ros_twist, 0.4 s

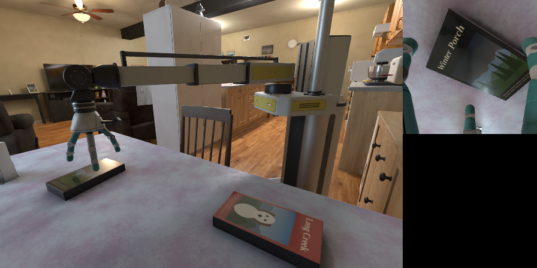R 886 423 67, 1 0 -100, 60 80 1, 142, tips 0 -81 147, 71 41 147, -71 41 147. Camera 597 1009 302, -10 -95 -29, -99 11 -3

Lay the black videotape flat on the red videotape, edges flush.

twist: {linear: {x: 0.000, y: -0.001, z: -0.018}, angular: {x: 0.00, y: 0.00, z: 0.00}}
gripper: {position: 0.142}
thumb: {thumb_x: 0.000, thumb_y: 0.000, thumb_z: 0.000}
index: {index_x: 0.000, index_y: 0.000, index_z: 0.000}
middle: {middle_x: 0.000, middle_y: 0.000, middle_z: 0.000}
